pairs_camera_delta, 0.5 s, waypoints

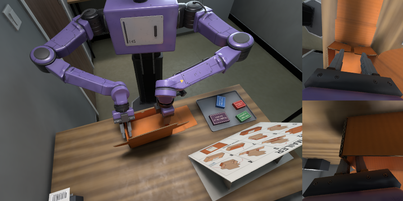R -117 161 739, 12 96 25, 94 -19 28, 21. L 66 78 747, 5 58 81, 30 77 -56, 50. Base. Camera 1579, -5 -57 -82

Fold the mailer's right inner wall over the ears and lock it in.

R: position x=+1 y=+3 z=+1 rotation rx=+0.0 ry=-0.9 rz=+0.8 grip=-12 | L: position x=+2 y=+5 z=+6 rotation rx=+0.4 ry=+0.0 rz=+0.0 grip=+1 | base forward=+0 left=+0 turn_left=+0.0
